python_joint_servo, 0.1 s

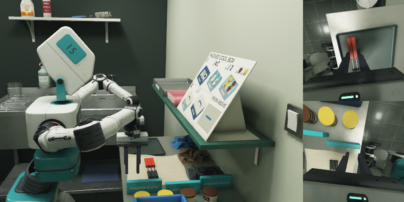R joints 120 54 -107 119 -71 89 -26, 379 -225 92, 0 0 -100, -100 4 0, 36. L joints 121 50 -124 112 -75 74 -34, 425 243 22, 0 0 -100, 100 3 0, 31. Torso joints 253. Base. Camera 280 -1344 673, 15 96 -24, 99 -15 1
right.servo_j([2.099, 0.946, -1.868, 2.080, -1.239, 1.550, -0.449])
right.gripper.move(0.036)
left.servo_j([2.109, 0.865, -2.168, 1.950, -1.309, 1.294, -0.599])
left.gripper.move(0.031)
torso.move(0.253)
base.move(0.000, 0.000, 0.000)

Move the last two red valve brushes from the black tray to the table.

left.servo_j([2.113, 0.866, -2.166, 1.949, -1.306, 1.298, -0.600])
left.gripper.move(0.022)
